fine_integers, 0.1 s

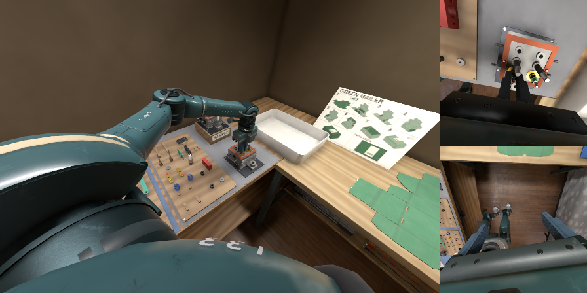R 366 -311 493, 0 0 -100, 0 -100 0, 110. L 571 284 94, 0 0 -100, 97 -26 0, 11. Base. Head 38 42. Camera 93 51 580, 59 46 -67, 62 -79 0
36552,-31073,49288,-31412,30,-37,11000,57068,28401,9400,24914,19113,48,1129,0,0,0,6639,7340

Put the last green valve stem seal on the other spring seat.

36734,-31006,49295,-31418,28,-6,11000,57011,28479,7400,24941,19125,-1,41,7,-5,-2,6615,7334
